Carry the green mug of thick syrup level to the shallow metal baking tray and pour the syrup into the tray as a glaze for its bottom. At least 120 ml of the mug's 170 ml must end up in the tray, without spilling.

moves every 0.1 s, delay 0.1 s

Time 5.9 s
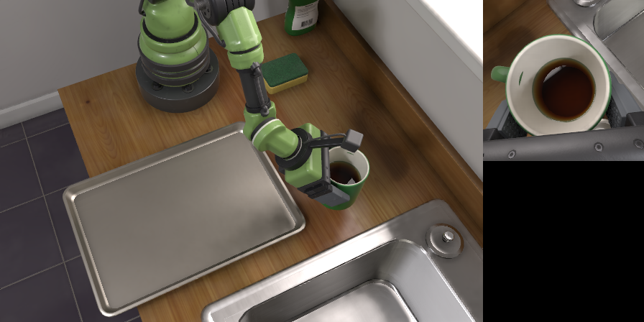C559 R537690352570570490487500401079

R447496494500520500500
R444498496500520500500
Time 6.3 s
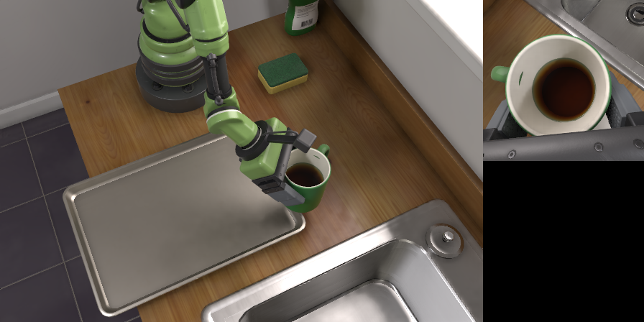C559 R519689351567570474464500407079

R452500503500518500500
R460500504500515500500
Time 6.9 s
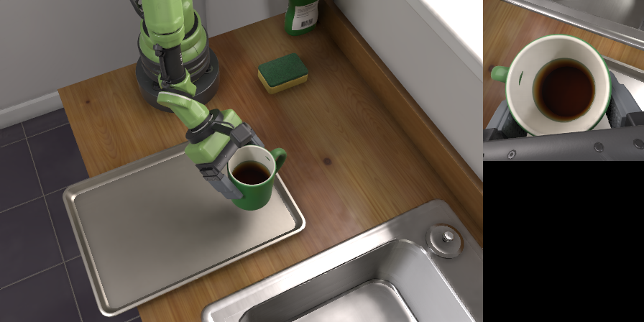C559 R502689352559570461445500416079

hold
hold
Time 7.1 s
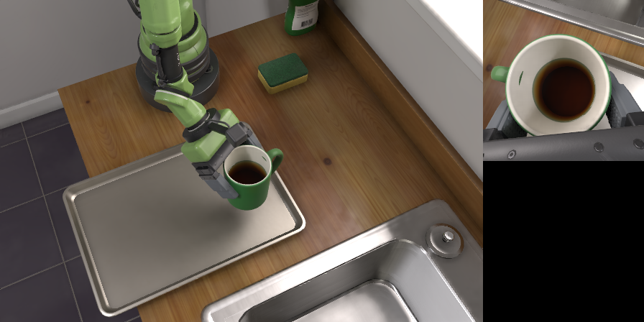C559 R502689352559570460445500417078

R500499500
hold
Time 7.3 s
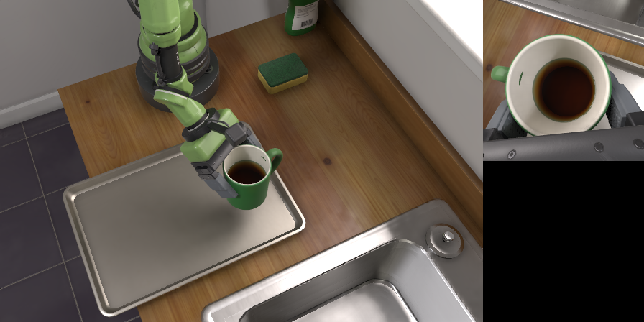C559 R502689352559570460445500417078

R501499501501501499500
R502498502503503498500
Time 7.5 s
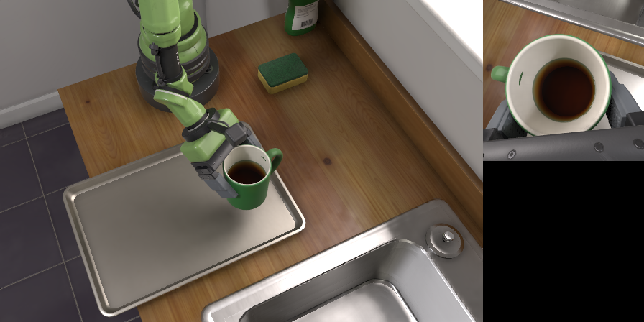C559 R502689352559570460445500417078

R503497505507506496500
R505496508511510494500
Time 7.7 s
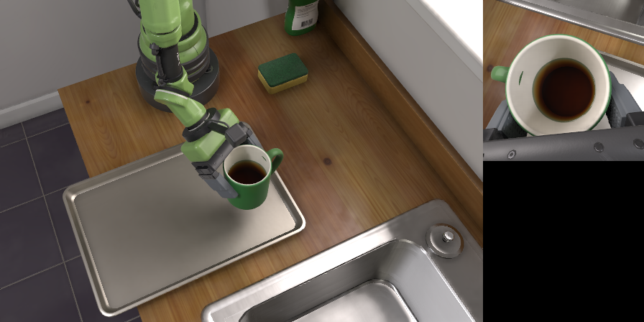C559 R502689353559571461443502418078

R507496510514513492500
R508496511516515491500
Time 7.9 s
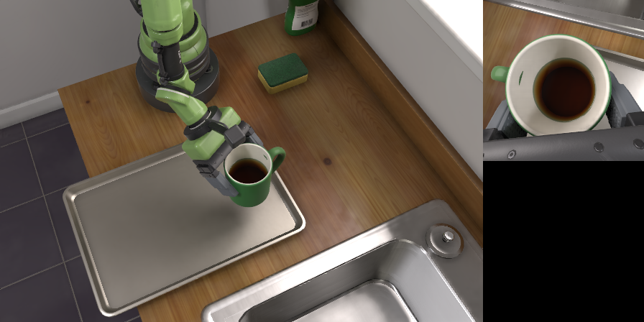C559 R503688354559571462438510422078

R509497511516515490500
R509498510516515489500
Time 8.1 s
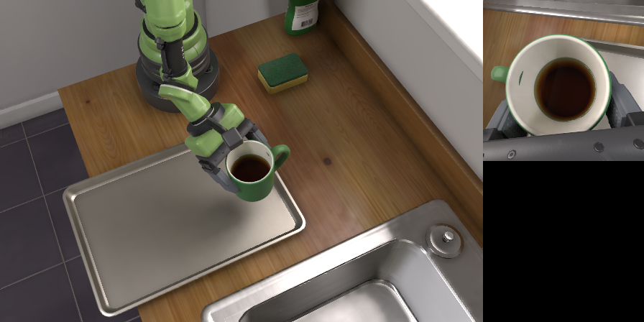C559 R505688356560572463433520429078

R509499508516515488500
R509500507515515487500
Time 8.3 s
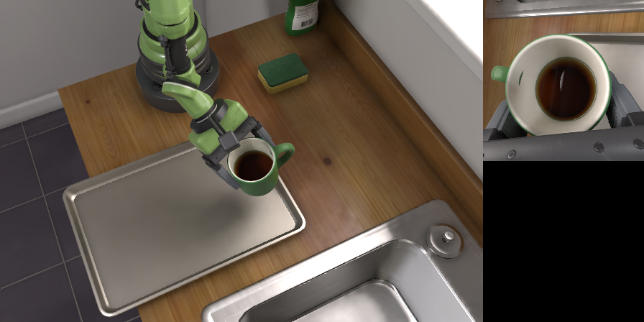C559 R506688358561571465428530437078

R508501506515515487500
R508501506514515486500
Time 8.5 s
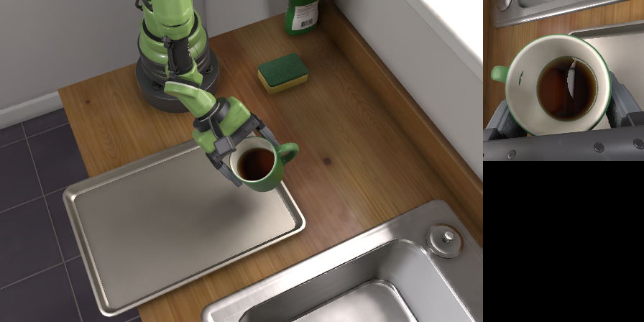C559 R508688359564569466425544450078

R507501505514514485500
R507501504513514484500
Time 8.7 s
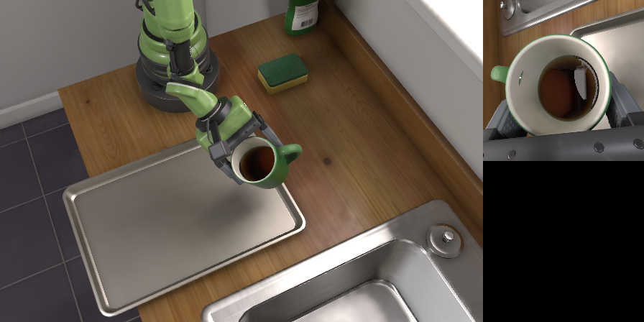C559 R509688360566567466425553460078

R506501502513513484500
R505500502512513484500
